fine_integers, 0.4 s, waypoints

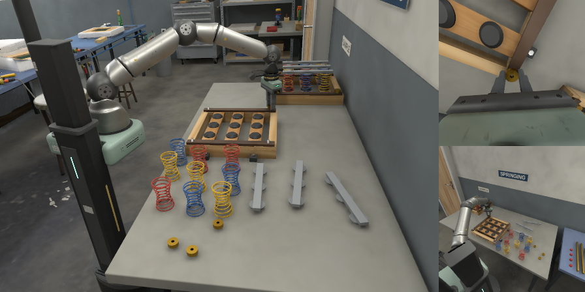R 467 -532 79, 0 0 -100, 72 69 0, 27. Base. Camera -841 -911 628, 79 39 -48, 41 -91 -6
46744,-53223,7943,12370,28838,-18,2737,0,0,0

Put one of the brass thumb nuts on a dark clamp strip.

46815,-53335,7893,7422,30481,-19,3937,23,1,1
